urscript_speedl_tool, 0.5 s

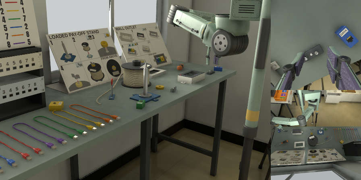R 467 395 1790, -1 100 0, 94 0 35, 46. Base. Camera 464, 0 31 95, 100 -1 0

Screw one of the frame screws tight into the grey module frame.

speedl(in_tool([0.000, 0.003, 0.049, 0.00, 0.00, 0.00]), a=5)
rq_move(217)
set_base([0.000, 0.000, 0.000])
